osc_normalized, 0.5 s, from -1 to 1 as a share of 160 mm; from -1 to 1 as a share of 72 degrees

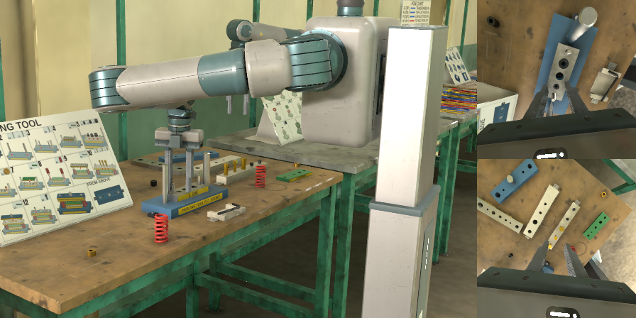R 516 -333 229, 0 0 -100, -96 -28 0, 41. L 511 37 61, 0 0 -100, -96 -29 0, 44. Base. Camera -402 1490 579, 43 -87 -24, -89 -45 3

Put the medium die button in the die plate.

[0.000, 0.000, 0.000, 0.000, 0.000, 0.000, 0.36, 0.081, -0.065, 0.148, 0.000, 0.000, 0.000, 0.31, 0.000, 0.000, 0.000]
